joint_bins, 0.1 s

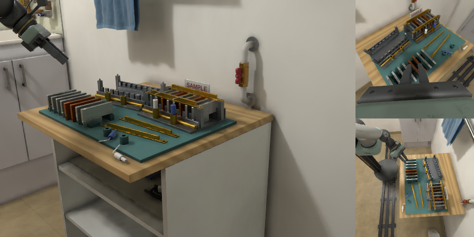R joints -74 -48 -94 136 -113 45 -93, 433 -295 193, 56 -40 -73, -55 -83 3, 17. Torso joints 455. Base. Camera -58 -1367 400, 62 71 -34, 75 -66 -2

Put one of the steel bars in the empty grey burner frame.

132 116 118 125 108 104 110 39 128 128 128 128
